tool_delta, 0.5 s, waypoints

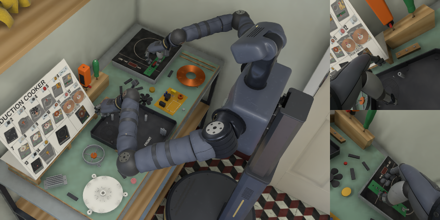R 50 1291 1303, 0 100 0, -93 0 37, 24, tips 15 27 125, 23 67 125, 7 67 126, -10 40 66, -22 39 59. L -139 1340 994, 0 100 0, 95 0 -30, 96, tips 15 9 124, 23 -102 125, 6 -104 125, -10 -40 66, -22 -39 59. Base. Camera 2253, 7 79 61, 100 -8 0

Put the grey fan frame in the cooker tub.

R500500500500500500499t500500500i500500500m500501499r500499499l500500500 L410522500499500466500t500503499i500496499m500498500r500500500l500500500 B500500500
